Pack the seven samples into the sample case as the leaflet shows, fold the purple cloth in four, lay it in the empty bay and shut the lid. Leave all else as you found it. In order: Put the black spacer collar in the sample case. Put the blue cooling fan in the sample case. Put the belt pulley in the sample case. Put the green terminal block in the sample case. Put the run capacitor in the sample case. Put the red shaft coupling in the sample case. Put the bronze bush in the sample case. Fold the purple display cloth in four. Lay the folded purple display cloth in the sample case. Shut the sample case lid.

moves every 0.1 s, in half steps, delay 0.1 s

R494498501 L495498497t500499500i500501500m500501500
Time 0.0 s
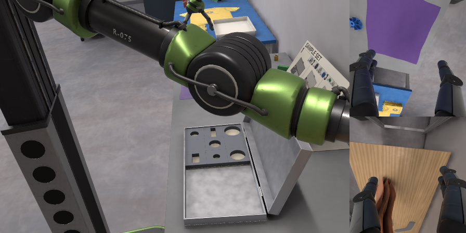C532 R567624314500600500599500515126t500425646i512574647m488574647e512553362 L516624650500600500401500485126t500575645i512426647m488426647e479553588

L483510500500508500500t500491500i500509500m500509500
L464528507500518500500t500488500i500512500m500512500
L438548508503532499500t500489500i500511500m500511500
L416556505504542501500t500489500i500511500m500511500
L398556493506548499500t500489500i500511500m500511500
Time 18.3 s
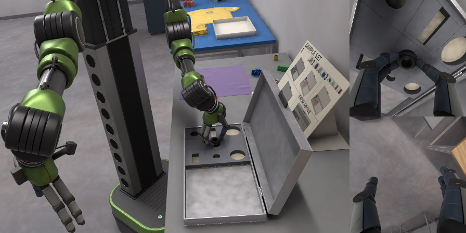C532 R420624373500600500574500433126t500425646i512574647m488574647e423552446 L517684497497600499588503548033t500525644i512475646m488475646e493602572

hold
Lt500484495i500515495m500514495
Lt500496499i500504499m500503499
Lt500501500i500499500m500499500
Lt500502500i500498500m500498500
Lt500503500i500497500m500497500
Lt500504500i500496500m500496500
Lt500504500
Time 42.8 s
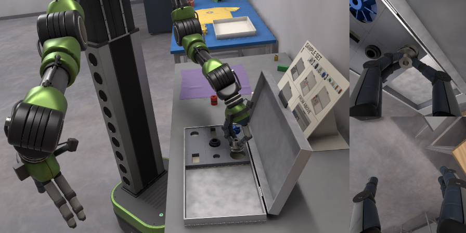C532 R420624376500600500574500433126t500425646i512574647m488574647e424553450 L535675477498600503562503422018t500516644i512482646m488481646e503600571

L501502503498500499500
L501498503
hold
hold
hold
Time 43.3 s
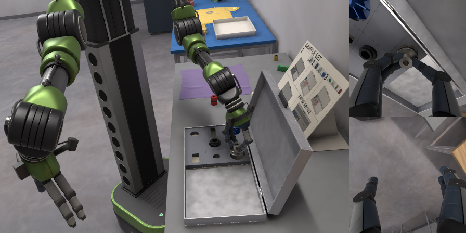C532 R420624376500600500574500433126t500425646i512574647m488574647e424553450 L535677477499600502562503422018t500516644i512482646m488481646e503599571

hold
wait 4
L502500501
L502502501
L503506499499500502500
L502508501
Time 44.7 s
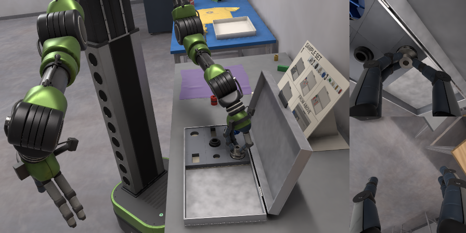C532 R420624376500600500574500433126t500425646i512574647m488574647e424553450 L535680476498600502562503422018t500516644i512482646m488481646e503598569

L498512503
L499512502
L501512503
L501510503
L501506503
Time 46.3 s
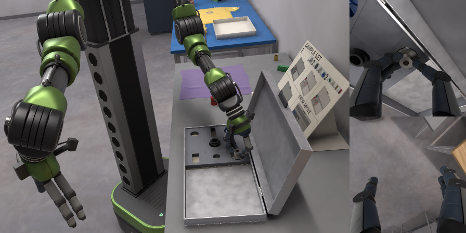C532 R420624376500600500574500433126t500425646i512574647m488574647e424553450 L535684477498600502562503422018t500516644i512482646m488481646e504598568

hold
L499498504t500487495i500512495m500513495
Lt500499500i500501500m500501500
Lt500501500i500499500m500499500
Lt500502500i500498500m500497500
Lt500503500i500497500m500497500
hold
Lt500502500
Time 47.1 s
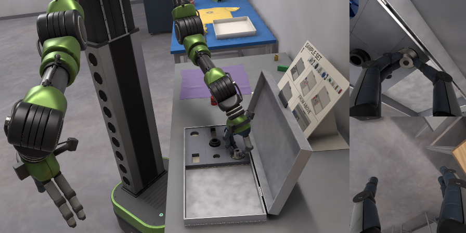C532 R420624376500600500574500433126t500425646i512574647m488574647e424553450 L535684477498600502562503422025t500520644i512478646m488477646e504598568

Lt500502500m500500499
L500486507500498500500
L499458519498496499500t500502500
L499434548497488498500t500504501i500497500m500498501
L496426590496478495500t500504501m500497501
L495432628495468494500t500504501i500497500m500497501
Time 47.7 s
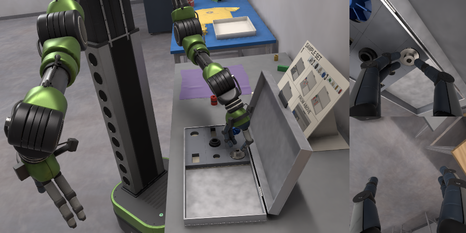C532 R420624376500600500574500433126t500425646i512574647m488574647e424553450 L535676483499600500567501425031t500524645i512476646m488476646e501604578

L495448652494462491500
L494464664494458491500t500502500
L496478667496456492500
L502488666496454492500t500501500m500499500
L510492665498454492500
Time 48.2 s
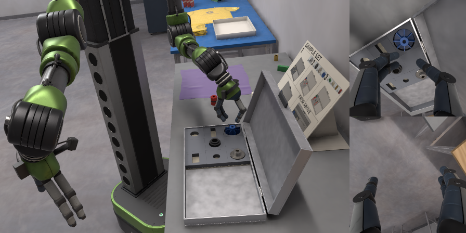C532 R420624377500600500574500432126t500425646i512574647m488574647e424552450 L534668515505600496585493448035t500527645i512474646m488475646e492613609

L524496662498454492500
L540496661500452493500
L555500657501452496500
L570502653502452497500
L584504643501454498500
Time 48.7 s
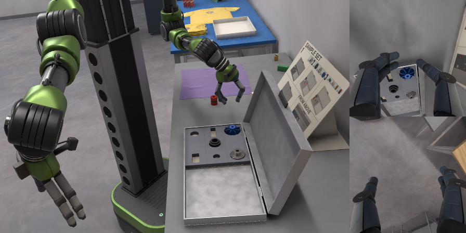C532 R420624377500600500574500433126t500425646i512574647m488574647e424552450 L541667544510599498596490476036t500527645i512474646m488474646e486613628

L597506635502454501500
L607506627502454501500
L614508620501456503500
L618508618501458503500
L620508619501458503500
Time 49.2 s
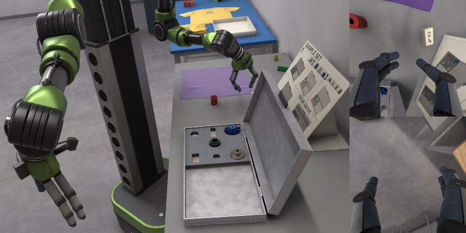C532 R420624377500600500574500433126t500425646i512574647m488574647e424552449 L561668571508600501599492508036t500527645i512474646m488474646e478612631

L620508622501458503500
L617506622501458503500
L616504624501458503500
L612504626501460503500
L610502629501460503500
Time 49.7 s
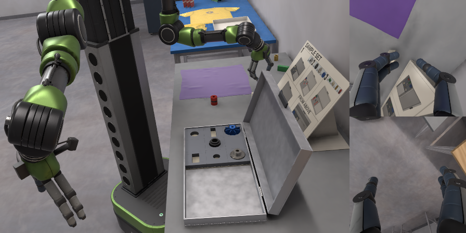C532 R420624377500600500574500433126t500425646i512574647m488574647e424552449 L585670595505600502593495537036t500527645i512474646m488474646e485613621

L606502631499460502500
L604500635499460502500
L603500636499460502500
L602500638499460502500
L600502637499462502500
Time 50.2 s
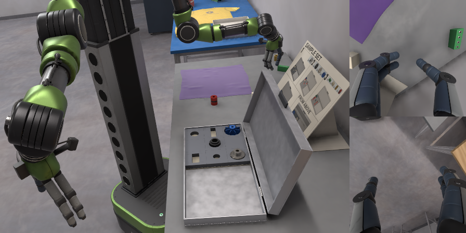C532 R420624377500600500574500433126t500425646i512574647m488574647e424552449 L609670625501600501577499564036t500527645i512474646m488474646e508612618

L593508632499462502500
L584514621500466500500
L567520600500472500500
L549526570500480500500
L529526542
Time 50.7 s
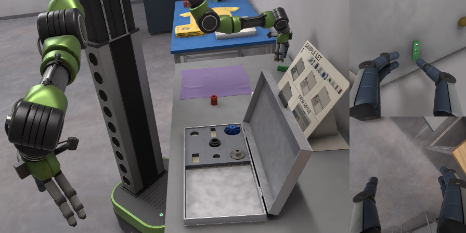C532 R420624377500600500574500433126t500425646i512574647m488574647e424552449 L625674648500600500561500580036t500527645i512474646m488474646e530604624

L514516522
L503506509501498498500
hold
hold
hold
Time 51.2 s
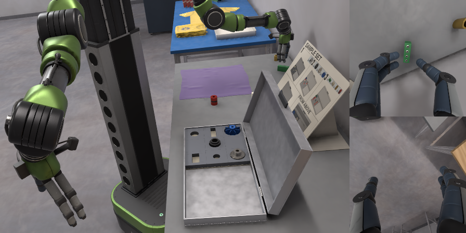C532 R420624377500600500574500433126t500425646i512574647m488574647e424552450 L627676650500600500559500581036t500527645i512474646m488474646e533603625

hold
hold
L500500500
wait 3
L497520501
L498540499
L497552498
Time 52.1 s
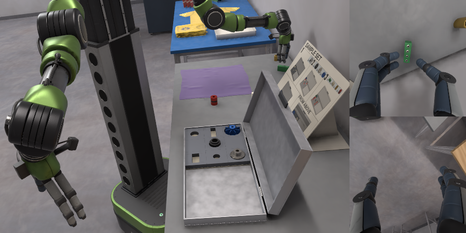C532 R420624377500600500574500433126t500425646i512574647m488574647e424552450 L627679650500600500559500581036t500527645i512474646m488474646e533603625

L498550499t500497500i500503500m500503500
L498542499t500494499i500505499m500504499
L499532502t500498500i500502500m500502500
L499520502t500492498i500506499m500506499
L499508502t500501501i500499501m500500501
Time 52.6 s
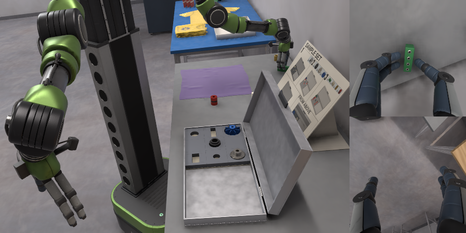C532 R420624377500600500574500433126t500425646i512574647m488574647e424552450 L627687649500600500559500581028t500523645i512478646m488477646e536601625

hold
Lt500499501i500502501m500502501
Lt500496500i500510500m500510500
Lt500495500i500506500m500507500
Lt500495500i500506500m500506500
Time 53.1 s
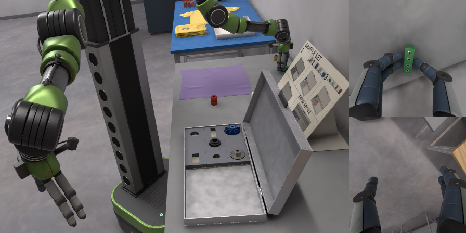C532 R420624377500600500574500433126t500425646i512574647m488574647e424552450 L627688649500600500559500581018t500519645i512484647m488484647e536601625

Lt500496500i500504500m500504500
Lt500496499i500504499m500504499
Lt500486494i500512495m500512495
Lt500477488i500519491m500519491
Lt500477488m500519491
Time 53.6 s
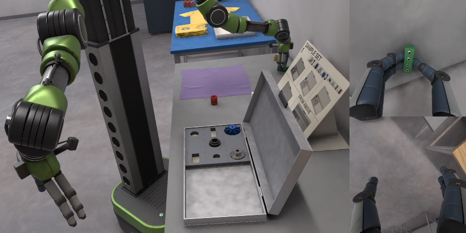C532 R420624377500600500574500433126t500425646i512574647m488574647e424552450 L627688649500600500559500581012t500516645i512486646m488486646e536601625

Li500519491m500519491
Lt500477488i500521490m500521490
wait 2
L492470494499502502500
L483440483499506502500
L459420454497512501500
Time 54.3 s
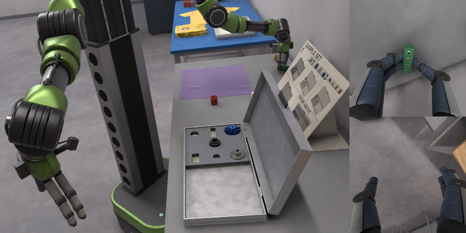C532 R420624377500600500574500433126t500425646i512574647m488574647e424552450 L626684648500600500560500580012t500515644i512486646m488486646e534602624

L433420425497516501500
L412438398497522501500
L401456383499524502500
L397476378498526503500
L395486377498526503500
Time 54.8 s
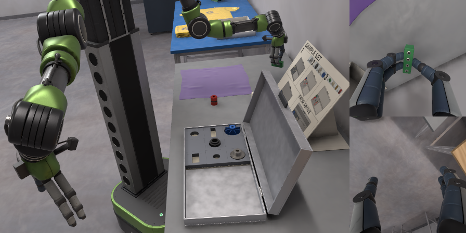C532 R420624377500600500574500433126t500425646i512574647m488574647e424552450 L612672631500600499569501572012t500515644i512486646m488486646e516610619

L394492379498526503500
L393494377498526503500
L393494377496528502500
L394494376496528502500
L395496377496528502500
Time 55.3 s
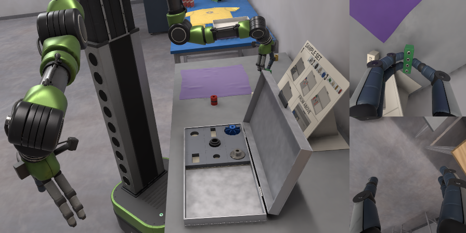C532 R420624377500600500574500433126t500425646i512574647m488574647e424552449 L590670605498600499582502558012t500515644i512486646m488486646e495613618

L395496377498526503500
L395496377497526505500
L395494377497526505500
L395494377497526505500
L395494377498526503500
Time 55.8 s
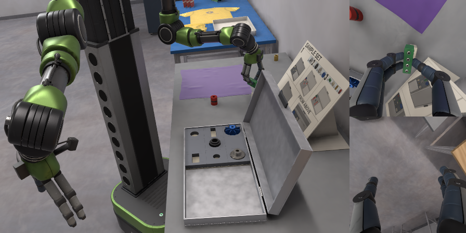C532 R420624377500600500574500433126t500425646i512574647m488574647e424552449 L568668579497600499591504541012t500515644i512486646m488486646e484613622

L394494376498526503500
L394494376498528503500
L394494376497528505500
L394494376497528505500
L394494376497526505500
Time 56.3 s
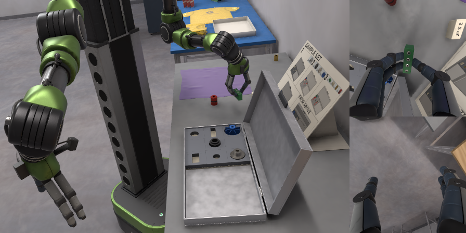C532 R420624377500600500574500433126t500425646i512574647m488574647e424552450 L545667550495600499598505521012t500515644i512486646m488486646e488614622

L394494376498526503500t500478489m500522489
L395500377499526504500
L397508378499526504500
L405524391499524504500
L420538408498520503500
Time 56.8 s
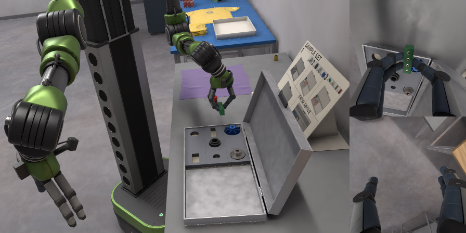C532 R420624377500600500574500433126t500425646i512574647m488574647e424552450 L523668525493600500600507502012t500515644i512486646m488486646e492613609

L445548438498514503500
L467548463
L486534485
hold
hold
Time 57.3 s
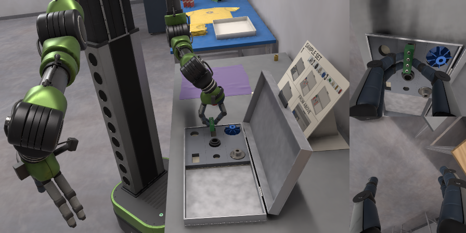C532 R420624376500600500574500433126t500425646i512574647m488574647e424552450 L516676516491600500600509496012t500515644i512486646m488486646e492612602

hold
hold
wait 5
L501500503
L502504501501500498500
L503508499501502496500i500522489
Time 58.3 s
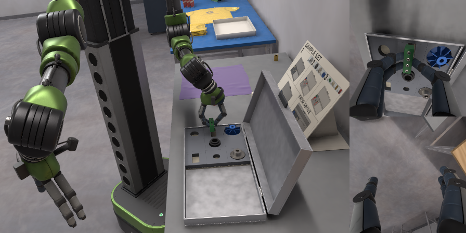C532 R420624377500600500574500433126t500425646i512574647m488574647e424552450 L516676516491600500600509496012t500515644i512486646m488486646e492612602

L504510498
L503510499501502496500
L504512501
L502512501501500498500
L502514501
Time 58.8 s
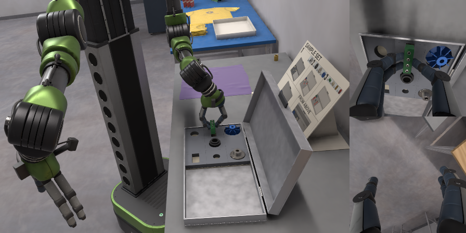C532 R420624376500600500574500433126t500425646i512574647m488574647e424552450 L517679516494600501600506495012t500515644i512487646m488487646e492612601

L502512501
L501514503
L501514503
L501514503
L501514503
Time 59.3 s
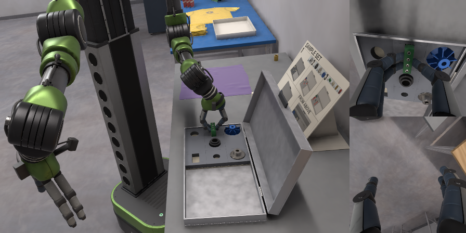C532 R420624376500600500574500433126t500425646i512574647m488574647e424552450 L517682515494600501600506495012t500515644i512487646m488487646e492612600

L501512503
L499512504
L499510504
L499508504
L501498503
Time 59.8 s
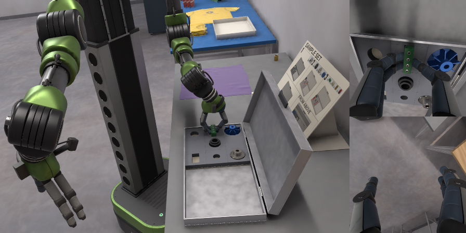C532 R420624377500600500574500433126t500425646i512574647m488574647e424552450 L517684515494600501600506496012t500515644i512487646m488486646e492612600

hold
hold
hold
hold
hold
Lt500485494i500516493m500516493
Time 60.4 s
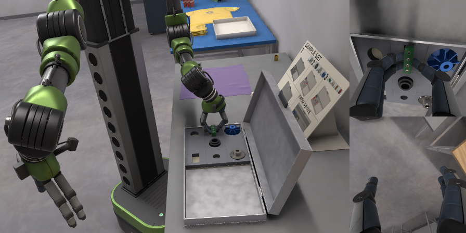C532 R420624376500600500574500433126t500425646i512574647m488574647e424552450 L517684515494600501600506496012t500515644i512487646m488487646e492612600

Lt500495498i500505498m500505498
Lt500501500i500499500m500499500
Lt500502500i500498500m500498500
Lt500503500i500497500m500497500
Li500497500m500497500
Lt500502500
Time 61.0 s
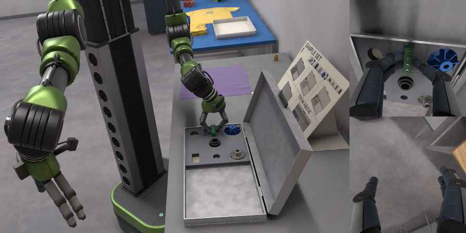C532 R420624376500600500574500433126t500425646i512574647m488574647e424552450 L517684515494600501600506495018t500518644i512484647m488484646e492612600

Lt500502500
L499492504t500502500
L503468509
L511440520498496499500t500506501i500494500m500494500
L536424547496492499500t500509501i500490500m500490500
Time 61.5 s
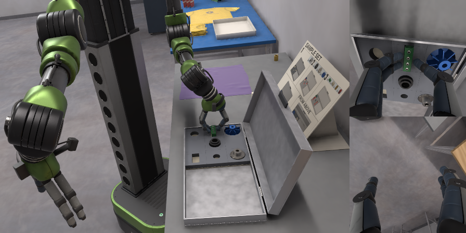C532 R420624376500600500574500433126t500425646i512574647m488574647e424552450 L518680516494600501600506496024t500522644i512481647m488481647e492612602

L559426577492486497500i500490500
L581450604492482497500m500494500
L592474620491478496500m500497500
L598490626491478496500
L597498627489476495500
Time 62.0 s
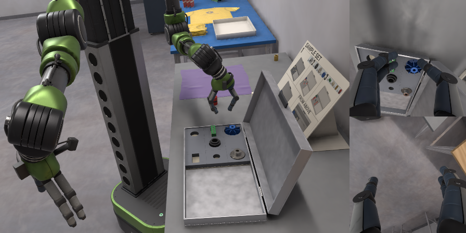C532 R420624377500600500574500433126t500425646i512574647m488574647e424552450 L534670536496600494600505508041t500529645i512471647m488472647e489614619

L597498627489478495500
L598498626490476493500
L600498627490478493500
L600500627491476492500
L600500627491478492500
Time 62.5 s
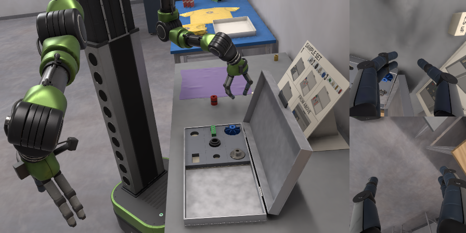C532 R420624377500600500574500433126t500425646i512574647m488574647e424552449 L554670561500599486597503524041t500529645i512471647m488471647e480612630

L595502624491478492500
L586510611493480493500
L575520593495482494500
L555532562496488495500
L535534534498492496500
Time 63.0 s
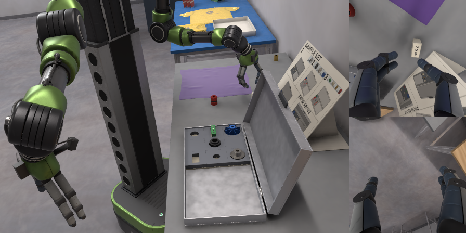C532 R420624377500600500574500433126t500425646i512574647m488574647e424552449 L571672582507598481593501537041t500529645i512471647m488471647e475612626

L517526514
hold
L502504504
hold
hold
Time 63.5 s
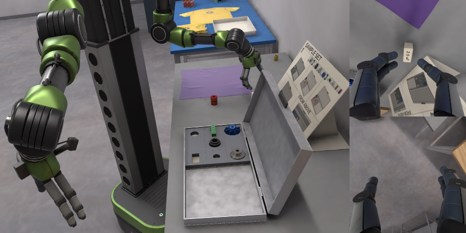C532 R420624377500600500574500433126t500425646i512574647m488574647e424552449 L573676584508598481592500538041t500529645i512471647m488471647e475612626

hold
L503520495
L507538490
L507550486
L506548487t500498501i500503500m500503500
L504540491t500495499i500505499m500505499
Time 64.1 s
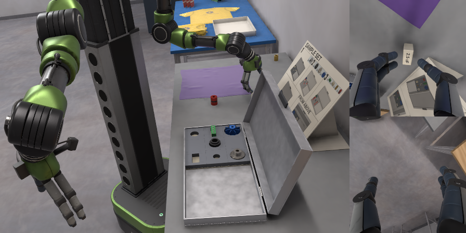C532 R420624377500600500574500433126t500425646i512574647m488574647e424552449 L574682582508598481592500538041t500529645i512471647m488471647e478613625

L503532495t500498500i500503500m500502500
L501520498t500493498i500506499m500506499
Lt500501500i500499500m500499500
Lt500501501i500499500m500499500
Lt500499501i500503500m500503500
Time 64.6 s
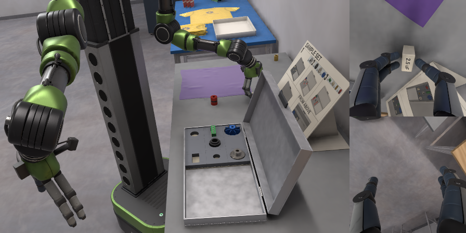C532 R420624377500600500574500433126t500425646i512574647m488574647e424552449 L575687581508598481592500538032t500525644i512476646m488476646e480613624

Lt500493501i500507501m500507501
Lt500493498i500505499m500505499
Lt500498500i500502500m500502500
Lt500496500i500505500m500505500
Lt500490497i500508498m500508498
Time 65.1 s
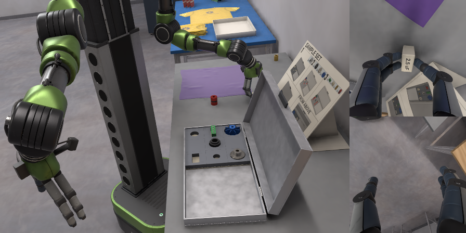C532 R420624377500600500574500433126t500425646i512574647m488574647e424552449 L575687581508598481592500538024t500520645i512480646m488480646e480613624

Lt500480491i500516494m500516494
Lt500474486i500521491m500521491
Lt500475487
Lt500476488i500522491m500522491
hold
